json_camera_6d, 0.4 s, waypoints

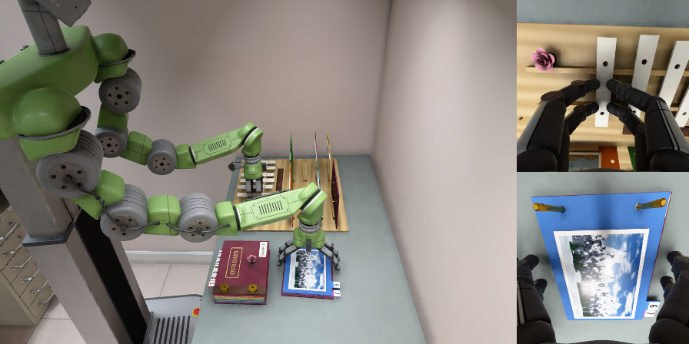R 155 280 1131, 6 82 57, 99 4 -15, 126, tips 18 -88 137, 18 88 138, -18 88 138, -18 -88 138. L -10 79 1402, 7 81 58, 8 -59 81, 7, tips 18 12 145, 18 -12 145, -18 -13 145, -18 13 145. Base. Camera 904, -7 -82 -57
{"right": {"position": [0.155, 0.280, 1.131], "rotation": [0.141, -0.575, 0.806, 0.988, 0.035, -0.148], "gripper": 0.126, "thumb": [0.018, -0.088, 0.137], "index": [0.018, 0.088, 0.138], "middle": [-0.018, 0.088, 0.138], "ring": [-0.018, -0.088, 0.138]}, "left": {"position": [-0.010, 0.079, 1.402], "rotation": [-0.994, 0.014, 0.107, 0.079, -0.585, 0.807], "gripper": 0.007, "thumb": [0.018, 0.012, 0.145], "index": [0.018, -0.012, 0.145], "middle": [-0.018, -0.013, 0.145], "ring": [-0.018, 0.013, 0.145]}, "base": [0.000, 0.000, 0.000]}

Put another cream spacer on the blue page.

{"right": {"position": [0.155, 0.271, 1.124], "rotation": [0.141, -0.574, 0.806, 0.988, 0.035, -0.148], "gripper": 0.126, "thumb": [0.018, -0.089, 0.137], "index": [0.018, 0.088, 0.138], "middle": [-0.018, 0.089, 0.137], "ring": [-0.018, -0.088, 0.137]}, "left": {"position": [-0.010, 0.080, 1.403], "rotation": [-0.994, 0.012, 0.107, 0.079, -0.584, 0.808], "gripper": 0.000, "thumb": [0.018, 0.009, 0.144], "index": [0.018, -0.005, 0.143], "middle": [-0.018, -0.007, 0.143], "ring": [-0.018, 0.006, 0.143]}, "base": [0.000, 0.000, 0.000]}
